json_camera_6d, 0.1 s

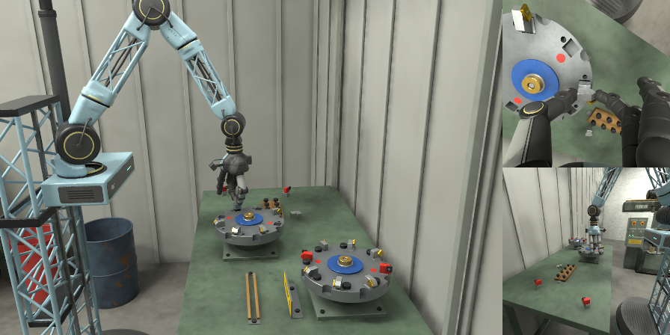R -55 111 1576, 3 95 31, -45 -27 85, 26, tips 0 -25 175, 30 97 176, 0 24 177, -30 100 175. Base. Camera 1595, -3 -95 -31
{"arm": {"position": [-0.055, 0.111, 1.576], "rotation": [-0.894, 0.164, -0.417, -0.447, -0.267, 0.854], "gripper": 0.026, "thumb": [0.000, -0.025, 0.175], "index": [0.030, 0.097, 0.176], "middle": [0.000, 0.024, 0.177], "ring": [-0.030, 0.100, 0.175]}, "base": [0.000, 0.000, 0.000]}

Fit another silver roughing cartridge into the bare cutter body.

{"arm": {"position": [-0.054, 0.115, 1.577], "rotation": [-0.892, 0.165, -0.421, -0.451, -0.264, 0.853], "gripper": 0.012, "thumb": [0.000, -0.004, 0.166], "index": [0.030, 0.098, 0.175], "middle": [0.000, -0.010, 0.161], "ring": [-0.030, 0.100, 0.175]}, "base": [0.000, 0.000, 0.000]}
